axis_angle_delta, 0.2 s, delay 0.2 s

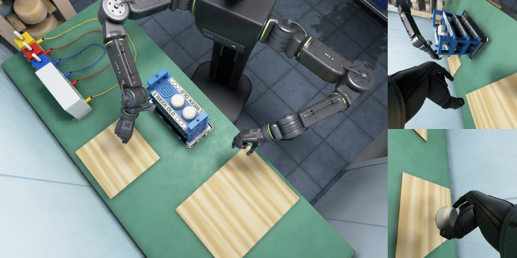R 657 -175 142, 15 -37 -91, 93 36 1, 33, tips 13 7 104, 12 68 105, 5 38 54, -8 35 49, -18 35 44. L 518 259 207, 64 1 -76, 0 100 1, 30, tips 13 -10 104, 13 -68 106, 5 -37 62, -8 -34 56, -18 -32 50. Base. Camera 762 177 1123, -25 -11 -96, -45 89 1

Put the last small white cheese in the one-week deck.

right position: -10.1 2.7 4.8; rotation: -0.03 0.04 -1.00 12.0; gripper: 1.8; thumb: 0.0 0.9 0.0; index: 0.0 -0.8 0.0; middle: 0.0 0.0 0.0; ring: 0.0 0.0 0.0; little: 0.0 0.0 0.0
left position: 0.0 0.0 0.0; thumb: 0.0 0.0 0.0; index: 0.0 0.0 0.0; middle: 0.0 0.0 0.0; little: 0.0 0.0 0.0
base: 0.0 0.0 0.0
